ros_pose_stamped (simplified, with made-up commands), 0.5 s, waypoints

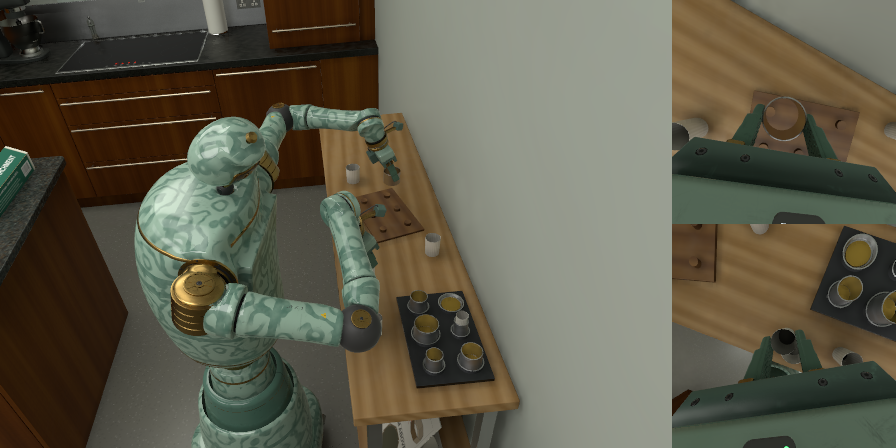R 377 87 135, 27 25 -93, 69 -73 0, 32. L 430 528 116, 32 15 -94, 41 -91 0, 54. Base. Camera 453 -898 1028, -12 78 -62, 99 10 -6
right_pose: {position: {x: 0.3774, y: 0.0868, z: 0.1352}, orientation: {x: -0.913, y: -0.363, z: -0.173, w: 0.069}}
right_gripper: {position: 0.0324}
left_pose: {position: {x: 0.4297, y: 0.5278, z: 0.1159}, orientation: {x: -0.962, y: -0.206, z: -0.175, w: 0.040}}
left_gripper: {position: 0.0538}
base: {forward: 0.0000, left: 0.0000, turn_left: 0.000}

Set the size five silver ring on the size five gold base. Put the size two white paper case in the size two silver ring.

right_pose: {position: {x: 0.4540, y: -0.0361, z: 0.1367}, orientation: {x: -0.947, y: -0.264, z: -0.178, w: 0.053}}
right_gripper: {position: 0.0300}
left_pose: {position: {x: 0.4892, y: 0.3367, z: 0.1154}, orientation: {x: -0.977, y: -0.118, z: -0.173, w: 0.023}}
left_gripper: {position: 0.0438}
